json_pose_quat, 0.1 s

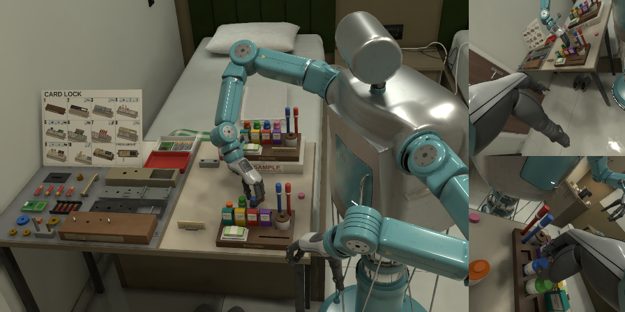R 380 -172 891, 2 4 -100, -34 94 3, 18, tips 15 30 124, 24 63 126, 6 62 126. L 395 305 1044, 1 0 -100, -47 88 -1, 96, tips 15 12 123, 21 -106 124, 4 -106 125. Base. Camera 728 971 1854, -21 -80 -55, -95 31 -9
{"right": {"position": [0.380, -0.172, 0.891], "rotation": [0.016, -0.174, 0.984, 0.019], "gripper": 0.018, "thumb": [0.015, 0.030, 0.124], "index": [0.024, 0.063, 0.126], "middle": [0.006, 0.062, 0.126]}, "left": {"position": [0.395, 0.305, 1.044], "rotation": [0.002, -0.242, 0.970, -0.003], "gripper": 0.096, "thumb": [0.015, 0.012, 0.123], "index": [0.021, -0.106, 0.124], "middle": [0.004, -0.106, 0.125]}, "base": [0.000, 0.000, 0.000]}

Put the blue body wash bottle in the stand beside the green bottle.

{"right": {"position": [0.380, -0.172, 0.892], "gripper": 0.022, "thumb": [0.015, 0.028, 0.124], "index": [0.024, 0.065, 0.126], "middle": [0.006, 0.064, 0.126]}}
